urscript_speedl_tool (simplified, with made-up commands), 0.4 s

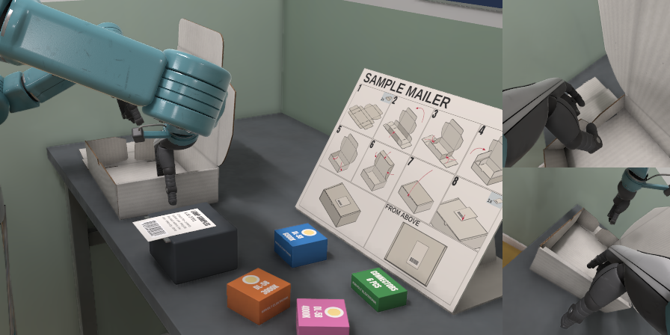R -162 481 1161, -5 100 1, -30 -3 95, 69, tips 15 -13 123, 16 101 125, 7 42 74. L -257 440 1421, 29 95 -7, 37 -18 -91, 24, tips 16 -19 106, 16 -74 107, 6 -43 74. Base. Camera 533, 0 36 93, 100 0 0

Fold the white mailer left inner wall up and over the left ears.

right: speedl(in_tool([0.016, 0.055, -0.189, 0.00, 0.00, 0.00]), a=5)
right: rq_move(66)
right: set_thumb([0.000, 0.000, 0.000])
right: set_index([0.000, 0.000, 0.000])
right: set_middle([-0.001, -0.005, -0.024])
left: speedl(in_tool([0.001, -0.079, -0.024, 0.02, -0.33, 0.49]), a=5)
left: rq_move(190)
left: set_thumb([0.000, 0.000, 0.000])
left: set_index([0.000, 0.000, 0.000])
left: set_middle([0.000, 0.000, 0.000])
set_base([0.000, 0.000, 0.000])
